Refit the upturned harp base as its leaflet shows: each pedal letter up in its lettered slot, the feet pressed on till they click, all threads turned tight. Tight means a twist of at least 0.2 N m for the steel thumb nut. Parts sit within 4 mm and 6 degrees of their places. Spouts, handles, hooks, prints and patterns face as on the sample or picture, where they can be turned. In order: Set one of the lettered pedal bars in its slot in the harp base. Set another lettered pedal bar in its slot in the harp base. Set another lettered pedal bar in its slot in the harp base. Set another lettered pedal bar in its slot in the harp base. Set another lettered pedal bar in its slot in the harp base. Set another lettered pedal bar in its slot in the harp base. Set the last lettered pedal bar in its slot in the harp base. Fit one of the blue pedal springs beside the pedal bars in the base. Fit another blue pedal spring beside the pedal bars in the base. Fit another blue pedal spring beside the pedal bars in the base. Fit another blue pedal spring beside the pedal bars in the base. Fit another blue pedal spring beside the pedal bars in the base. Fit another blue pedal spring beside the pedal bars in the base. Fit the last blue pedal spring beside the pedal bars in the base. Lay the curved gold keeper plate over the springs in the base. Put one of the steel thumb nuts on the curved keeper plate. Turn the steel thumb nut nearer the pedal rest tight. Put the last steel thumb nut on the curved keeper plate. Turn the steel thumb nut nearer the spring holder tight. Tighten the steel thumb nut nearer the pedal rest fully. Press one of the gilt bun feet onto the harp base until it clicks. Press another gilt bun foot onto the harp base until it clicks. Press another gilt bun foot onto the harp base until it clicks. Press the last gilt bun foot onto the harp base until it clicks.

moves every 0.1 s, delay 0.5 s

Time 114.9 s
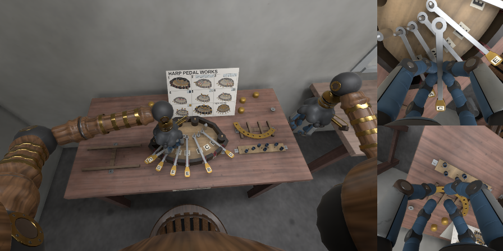C558 R636678360500600500403500523028t500476679i524500679m500524679r476500679e649631259 L481701346502600497600498493012t500516677i516498677m503485676r486502676e379625312 E496558

L547497506499467501500e547504516
L543498506500466500500t501482488e540497517
L537499506501466500500t501482488m489525483
L531503504500468500500t501482488
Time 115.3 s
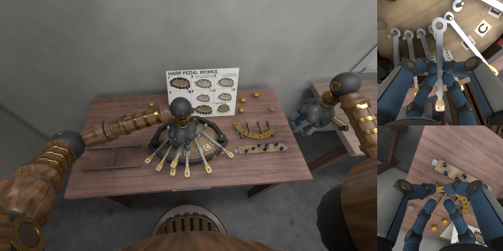C558 R635678360501600500403500523028t500476679i524500679m500524679r476500679e649631259 L498699349502600497590500543012t500516676i516498677m503485677r486502676e397636314 E496558

L524507503500472500500t501482489
L514511502500481500500t501482489
L506513500501490499500t501482488
L501508500t502482488m488525482
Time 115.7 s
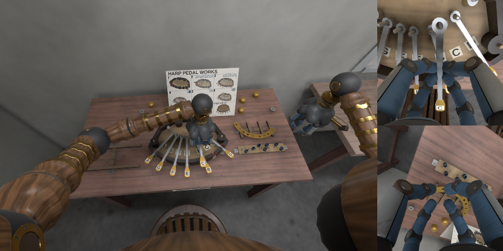C558 R635678360500600500403500523028t500476679i524500679m500524679r476500679e649631258 L517699352502600496557502582012t500516677i516498677m503485677r486502676e416639320 E496558

Lt502482488
Lt502482488
Lt502482488r523483483
L500499498499500500500t502482488
